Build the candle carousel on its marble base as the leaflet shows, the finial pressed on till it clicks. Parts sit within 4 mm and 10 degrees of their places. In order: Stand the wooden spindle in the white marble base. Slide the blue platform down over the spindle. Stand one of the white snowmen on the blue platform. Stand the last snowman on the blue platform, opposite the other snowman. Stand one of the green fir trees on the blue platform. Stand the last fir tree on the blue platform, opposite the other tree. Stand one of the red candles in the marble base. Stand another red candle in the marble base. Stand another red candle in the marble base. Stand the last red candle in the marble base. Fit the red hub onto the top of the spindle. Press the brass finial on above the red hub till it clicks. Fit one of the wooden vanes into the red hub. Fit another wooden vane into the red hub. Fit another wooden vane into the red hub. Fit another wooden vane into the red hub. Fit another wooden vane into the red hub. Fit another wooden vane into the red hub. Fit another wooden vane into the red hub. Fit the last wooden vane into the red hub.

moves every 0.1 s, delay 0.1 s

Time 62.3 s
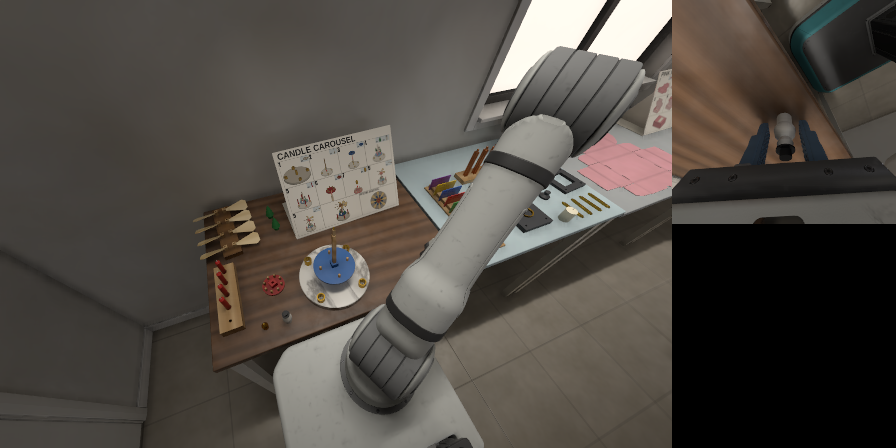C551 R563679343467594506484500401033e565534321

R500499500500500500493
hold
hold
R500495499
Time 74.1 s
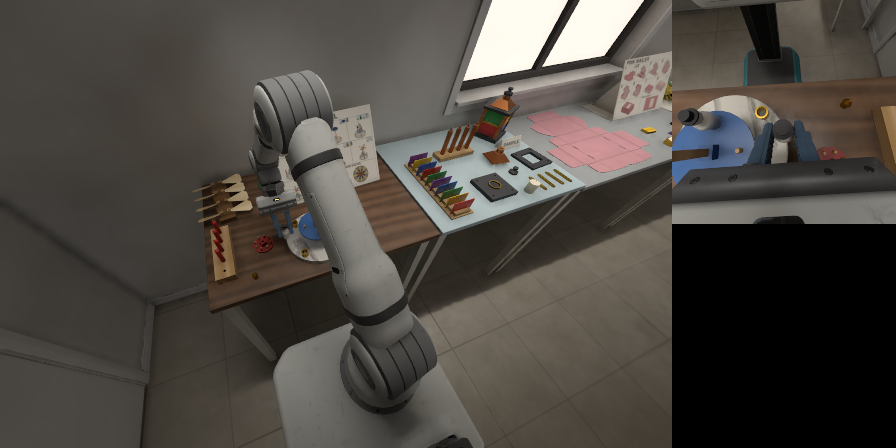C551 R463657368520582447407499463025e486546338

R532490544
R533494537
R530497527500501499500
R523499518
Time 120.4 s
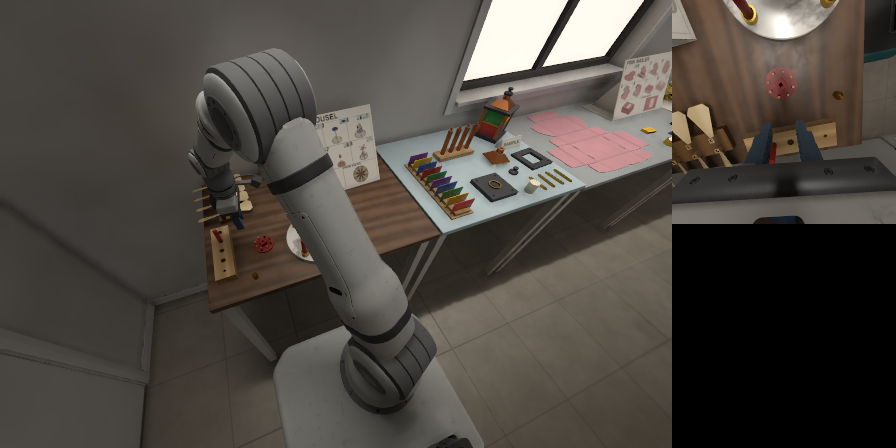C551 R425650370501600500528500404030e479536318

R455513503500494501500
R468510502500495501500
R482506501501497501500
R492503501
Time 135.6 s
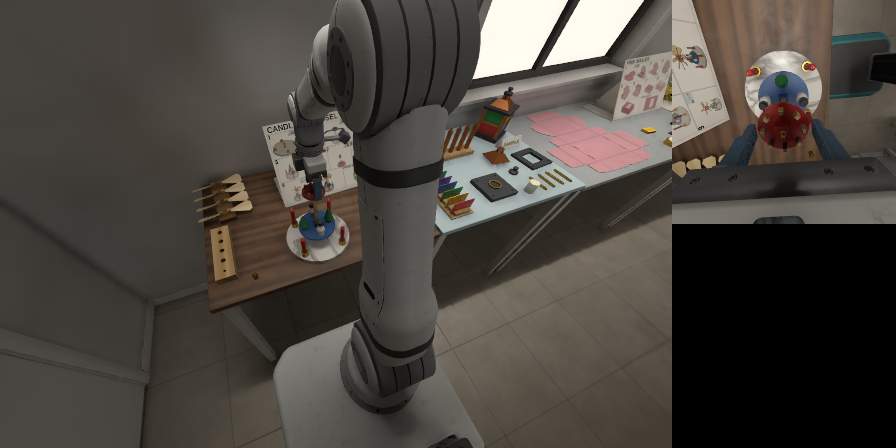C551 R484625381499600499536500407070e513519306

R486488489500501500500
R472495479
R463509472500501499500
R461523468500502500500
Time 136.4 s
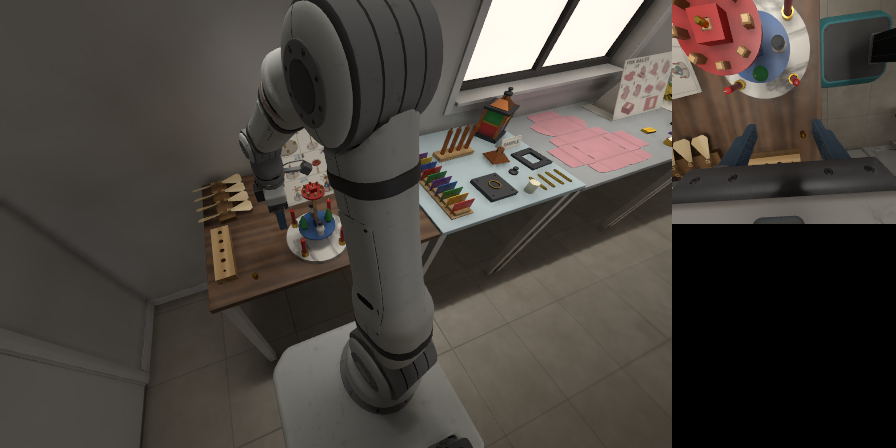C551 R461636361500600500533500405070e506519302

R468543472500501501500
R468544473500501501500
R468543475500501501500
R470542476
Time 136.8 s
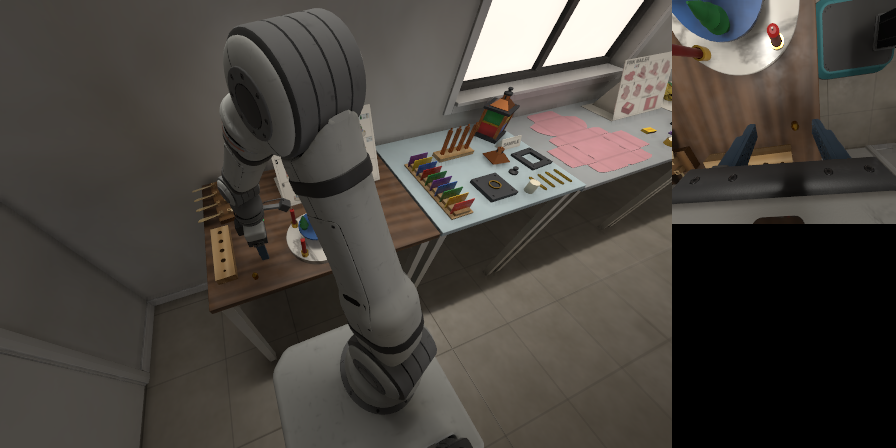C551 R447655349500600500531500405070e493524307

R476537481
R483532487
R491524494
R496516497
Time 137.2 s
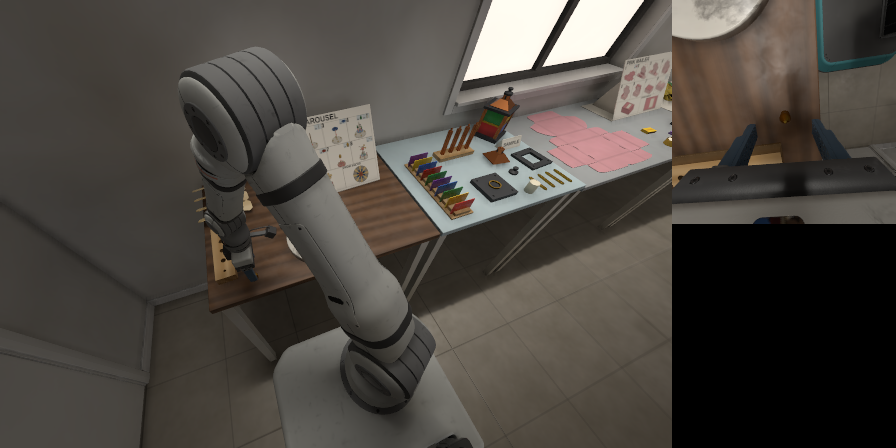C551 R438670341500600500531500405070e479532311

R499508499
hold
hold
hold
R501509500500500500466
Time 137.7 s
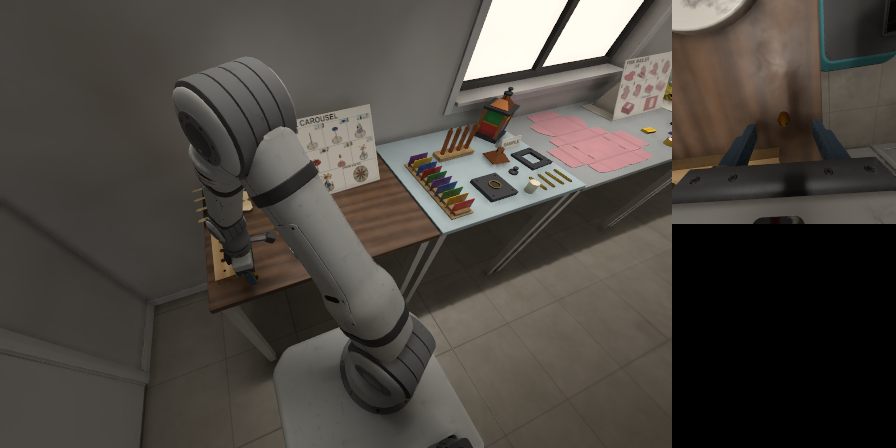C551 R437673341500600500531500405070e476535312

R501518500
R501519500
R500514500
R501507500
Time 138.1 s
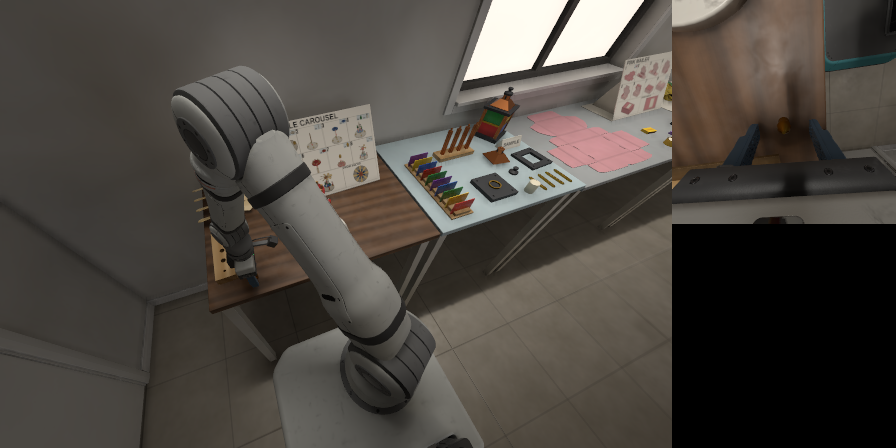C551 R438679341500600500531500405058e473538315

hold
R500500500
hold
hold
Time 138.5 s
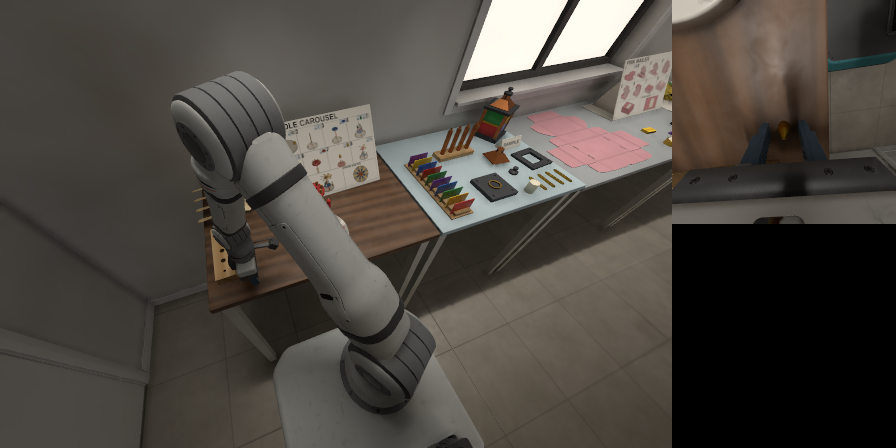C551 R438681341500600500531500405036e472539316

hold
R500499500500500500474
hold
R500500500
hold
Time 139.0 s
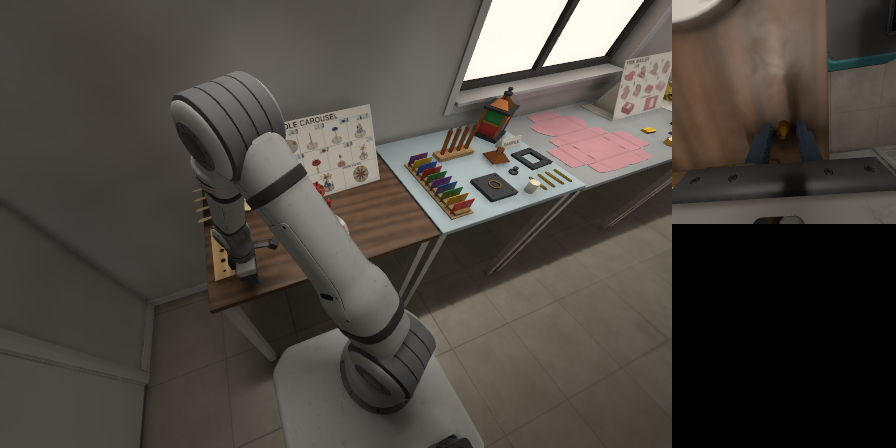C551 R438681341500600500531500405025e472539316

hold
hold
R500499500
R500494500
R501487500
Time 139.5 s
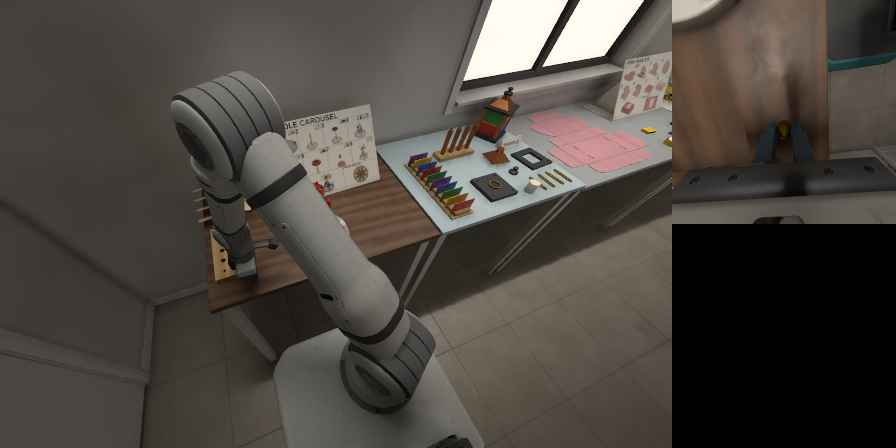C551 R438681341500600500531500405017e472539316

R503475502
R507465506500499500500
R515455513
R522450520500499500500
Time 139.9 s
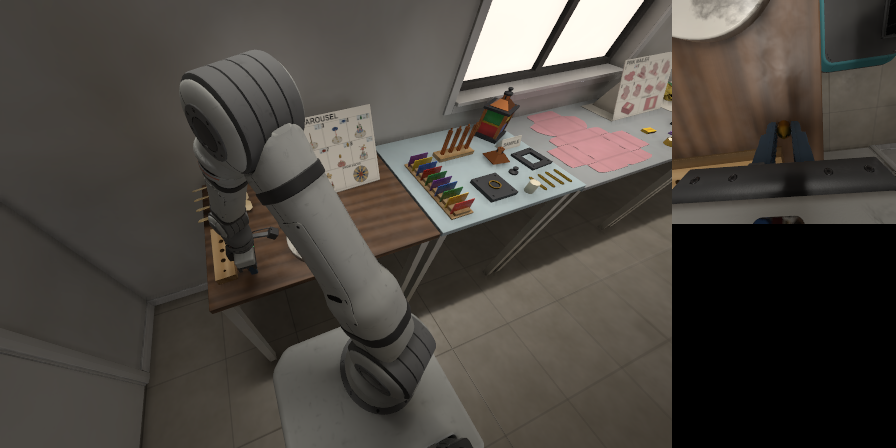C551 R440668343499600500532500405017e478533312

R526449524500498500500
R528450526
R529451527500499499500
R530451528500499499500
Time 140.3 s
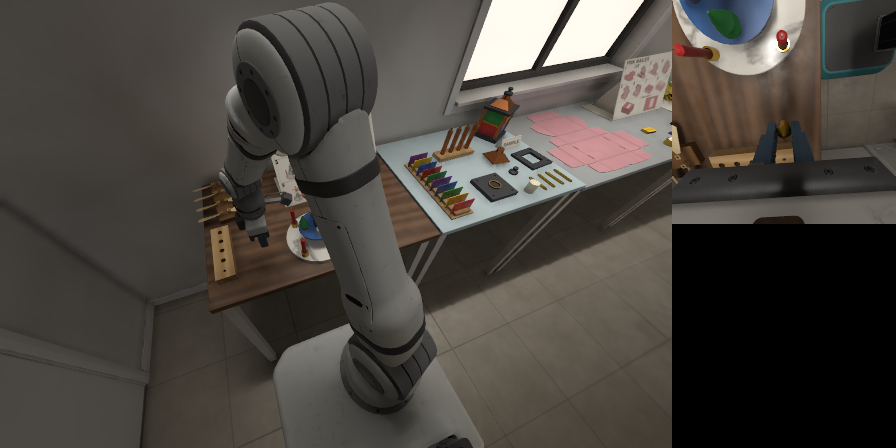C551 R451646354499600500533500406017e495523306

R532452529500498499500
R534454529
R536458530
R538462530
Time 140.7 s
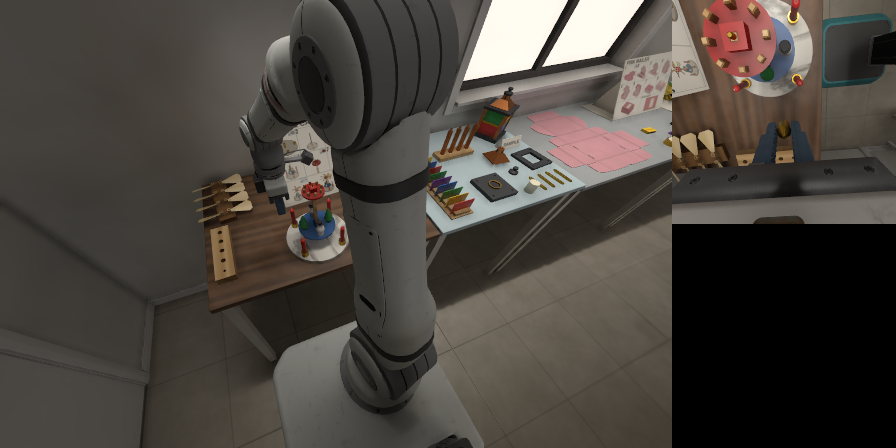C551 R465626366499600500535500406017e507518301

R538471529
R536480527
R529490521
R521496515
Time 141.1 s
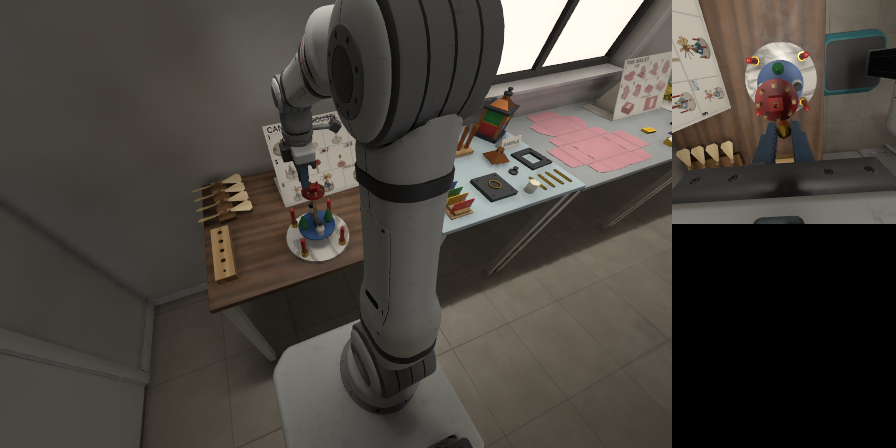C551 R480615378499600500535500407017e514517300

R511499508
hold
hold
hold
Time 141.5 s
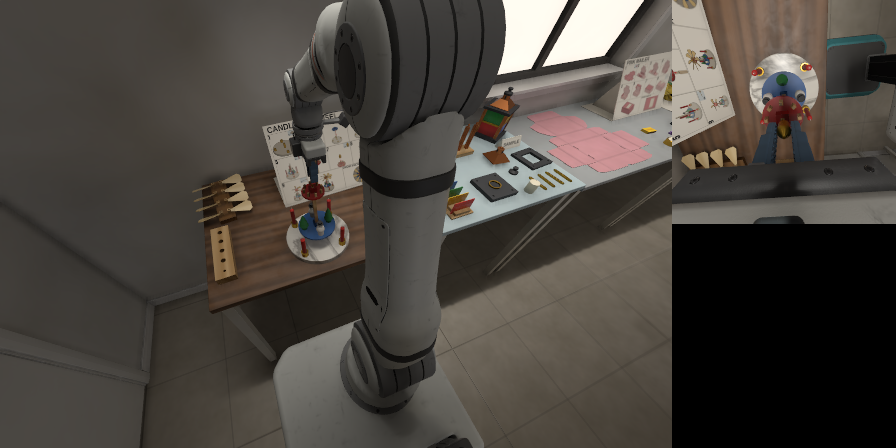C551 R484614381499600500536500407017e515518301

R498506500499500500500
R496511501498500499500
R497510501
R499507501
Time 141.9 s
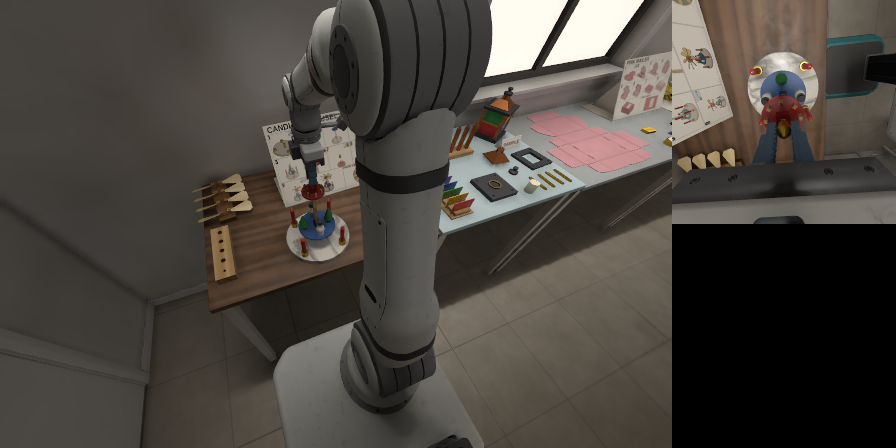C551 R483617381500600498535498407017e514518303

R500506499
R500508500
R500507500
R500506500
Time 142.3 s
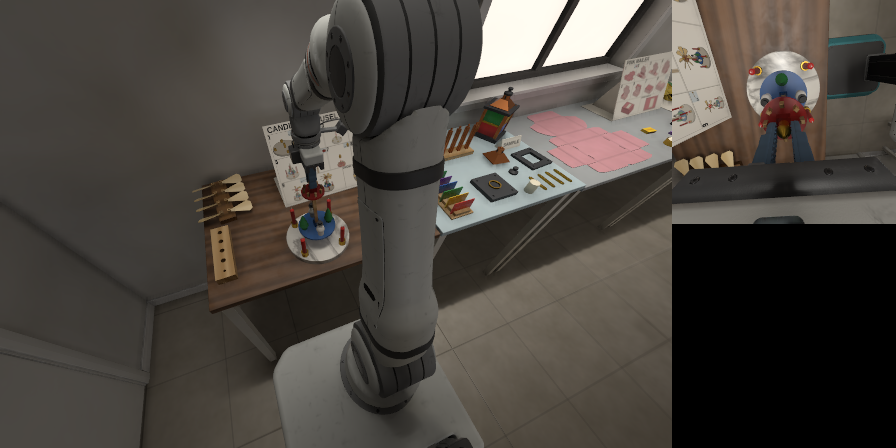C551 R483620382500600498536498407017e513519305

R500509500
R500511500
hold
hold
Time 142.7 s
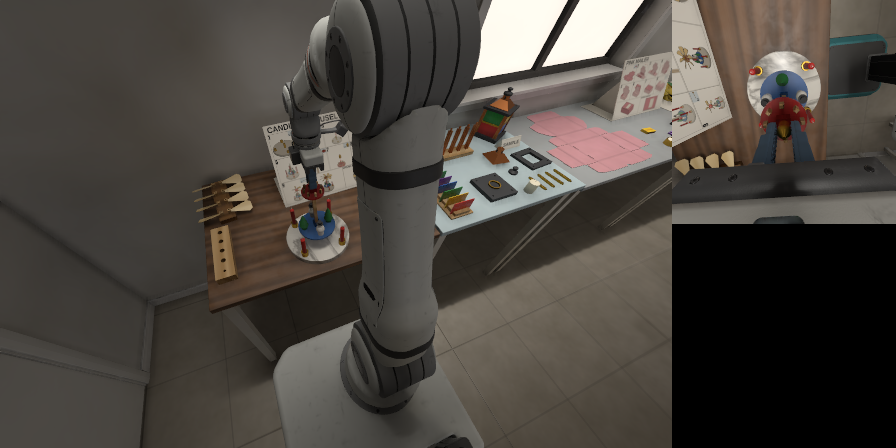C551 R483621382500600499536499407017e513519306

R500505499
R500501499
R500498500
R500495500
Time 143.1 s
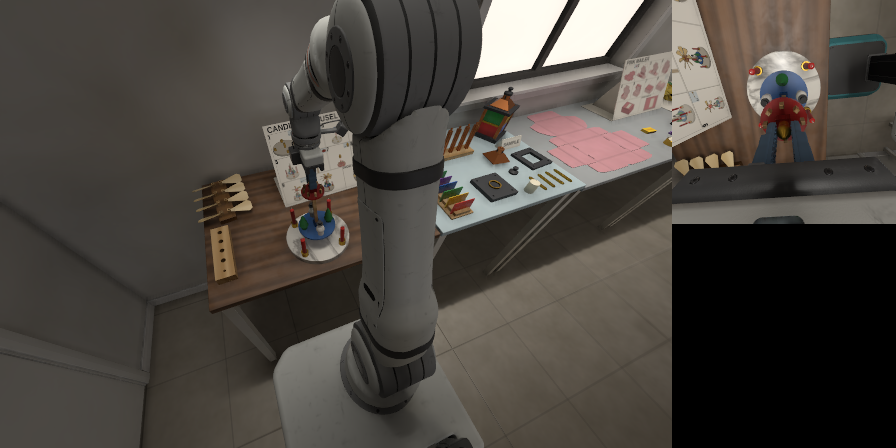C551 R483621381500600499535499407017e513519305

R500495500499500500500
hold
R500498499
hold
hold
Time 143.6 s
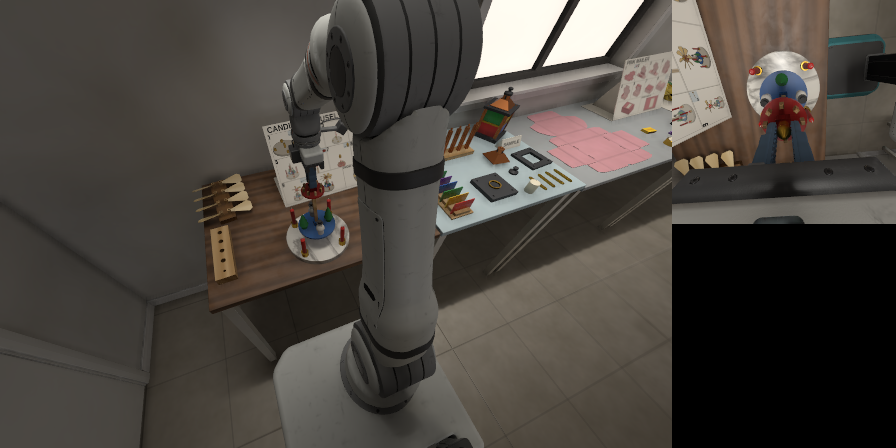C551 R483620381500600498536498407017e513519305

R500501500
R500503500500501500500
R501503500
hold
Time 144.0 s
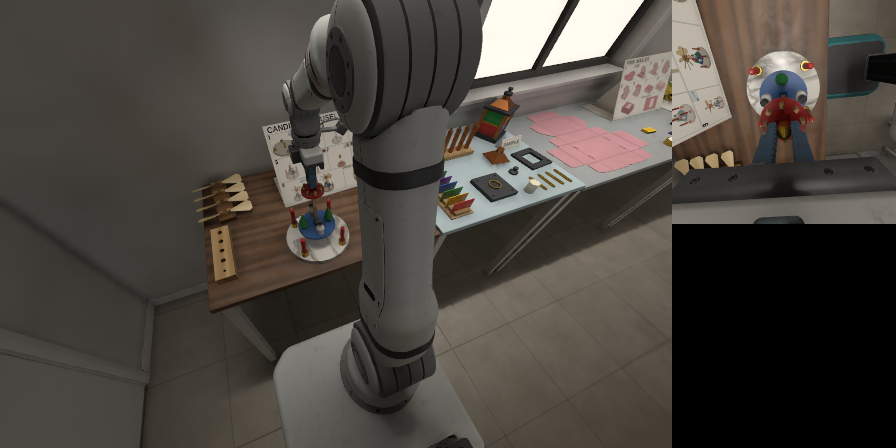C551 R483620381500600498535498406017e513519305

R500501500
hold
hold
R500499500500500500515
hold
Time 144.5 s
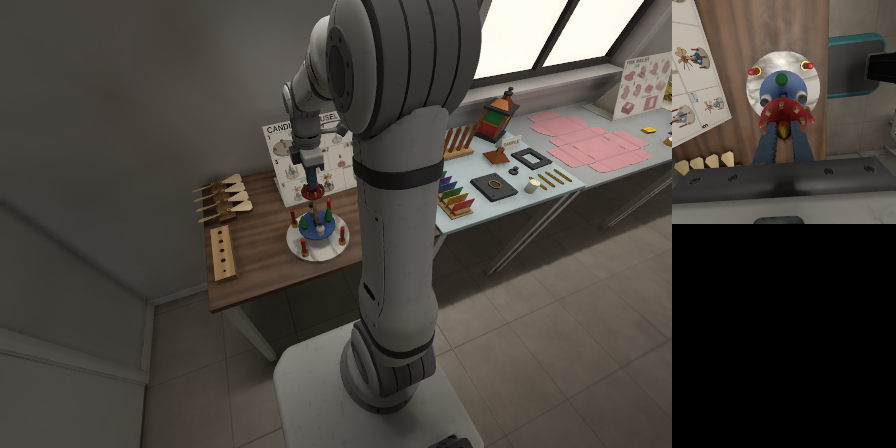C551 R483621381500600498535498406017e513519305

hold
hold
hold
hold
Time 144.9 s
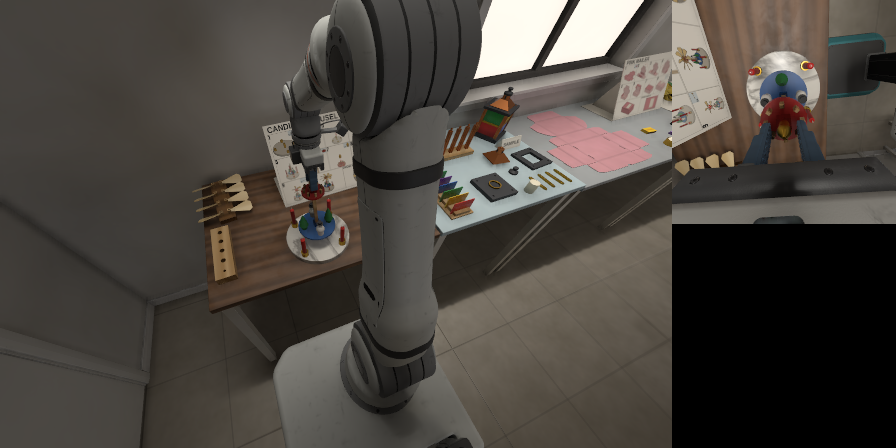C551 R483620382500600498535498406032e513519305

R500499500
R500491499
R497483500
R480485503499500502500
R460494506498499504500
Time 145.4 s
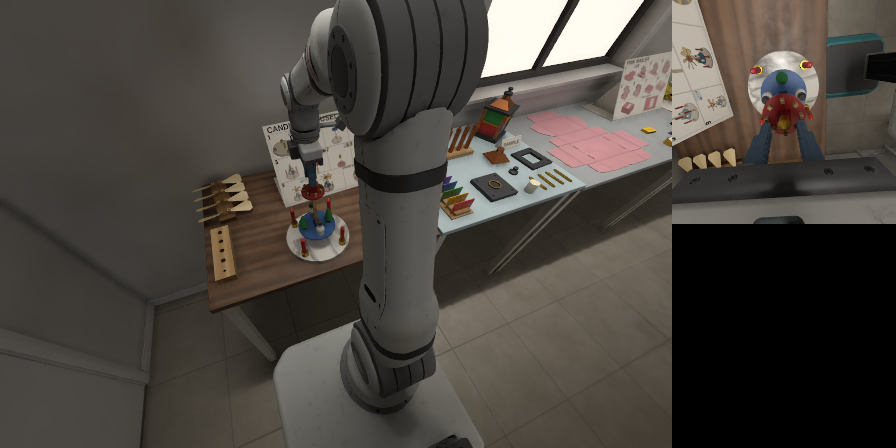C551 R482616382500600498535499406032e513518304

R447505510498498505500
R442512511498498505500
R443518513498498505500
R444523515498498505500
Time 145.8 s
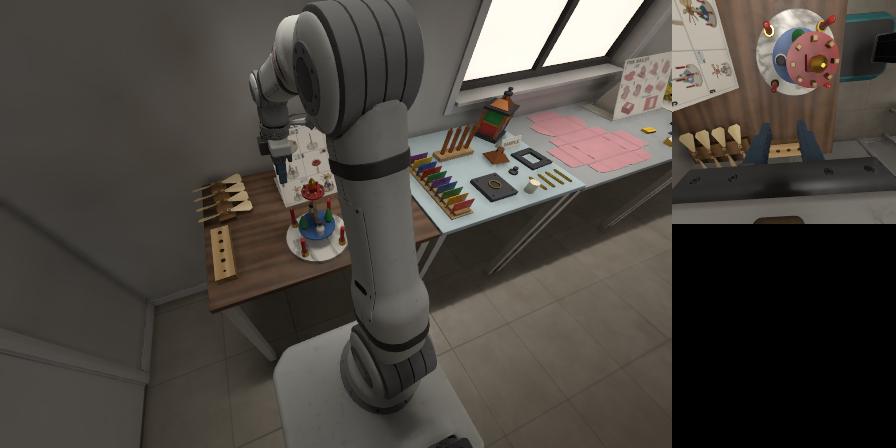C551 R459618386493600495537498407032e506522312

R446527517498498505500
R449530518498498506500
R451533519499498506500
R453535520499499506500
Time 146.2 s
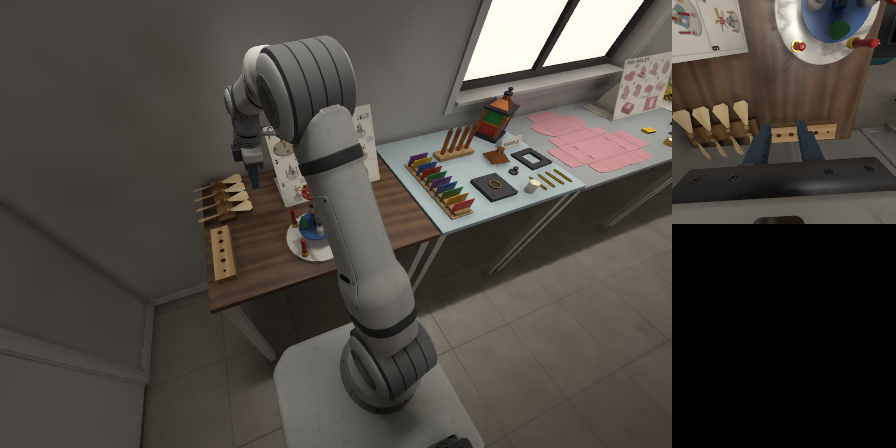C551 R436630393486599491540497409032e493533325

R454536521499499505500
R455537522499498505500
R454537521499498506500
R454537521499498506500
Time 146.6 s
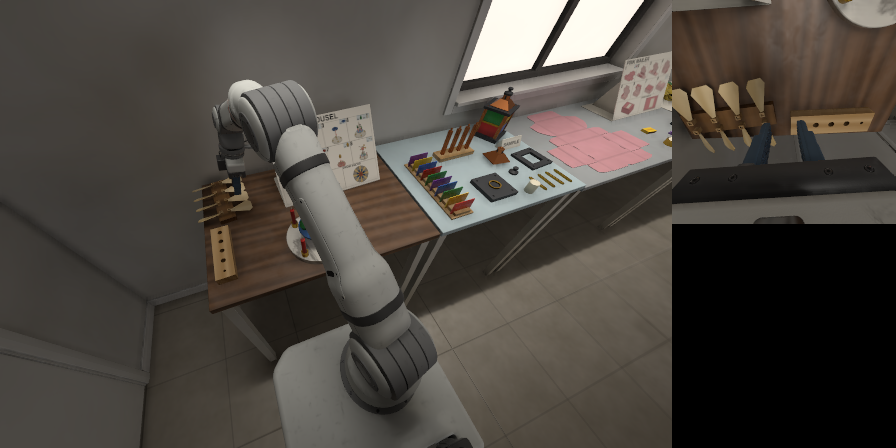C551 R416646401480597488543498410032e480549337

R454536521499499505500
R454534520499499505500
R458531517499499505500
R463526515499499505500
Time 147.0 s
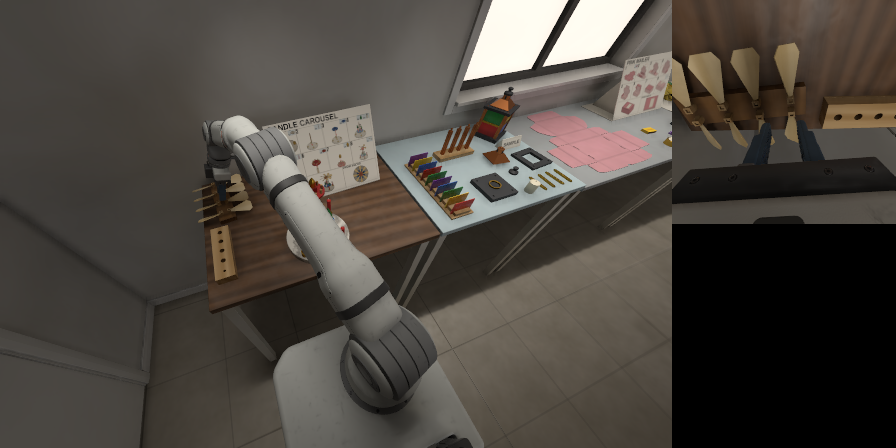C551 R396661409474595485545499411032e468573347

R473520512
R481515507500500502500
R490507503
hold
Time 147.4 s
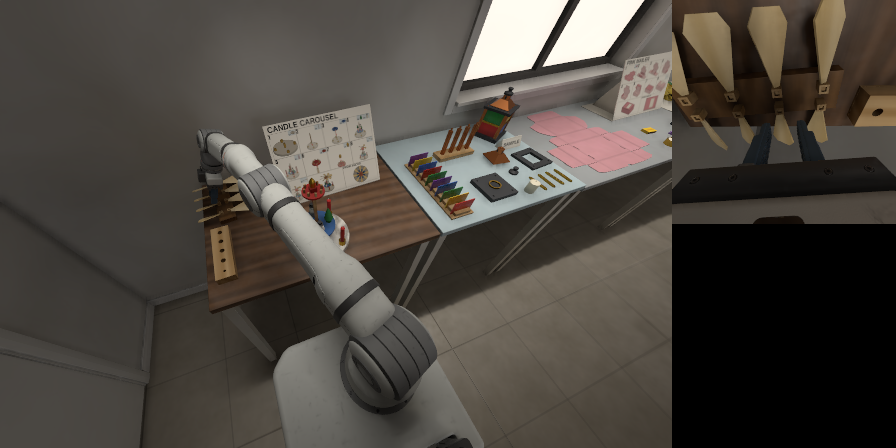C551 R385669413470594484546499411032e462597352

hold
hold
R500507501500500501492
R499514502
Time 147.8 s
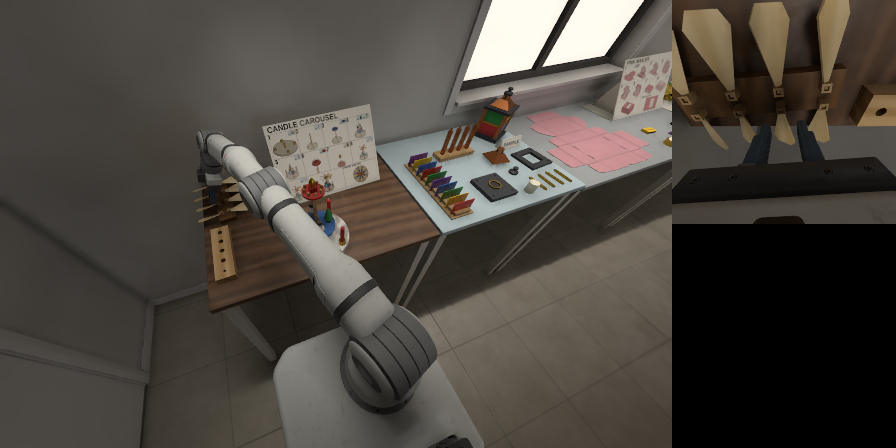C551 R385669413470594484546500411032e461599352

R499515502
R500511501
R500505500
hold
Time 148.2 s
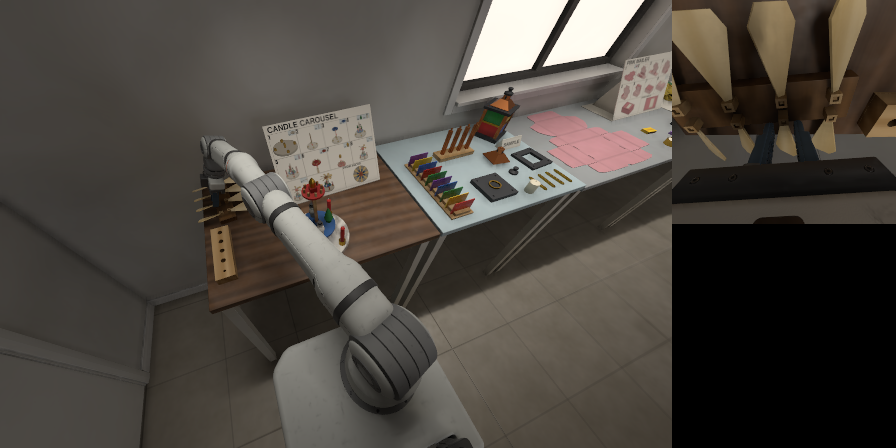C551 R385675414469594484546500411024e461604353

R500500500
hold
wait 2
R500500499500500500484
hold
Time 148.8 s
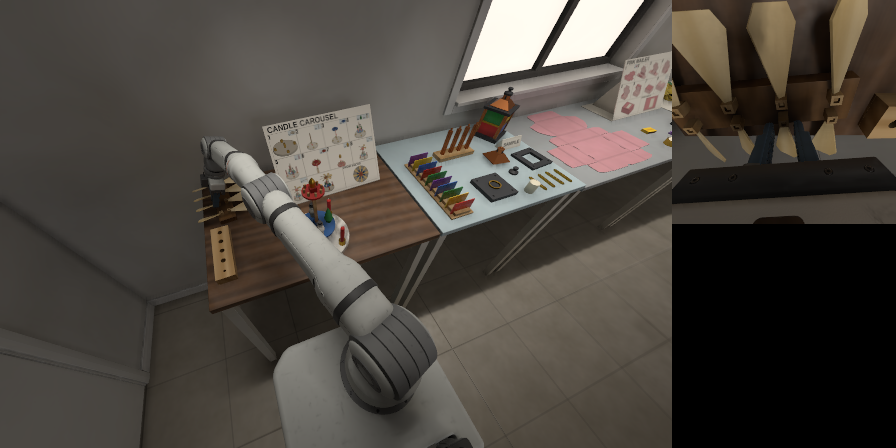C551 R385675414469594484546500411024e461604353

hold
hold
hold
R500499500500500500495
R501500498
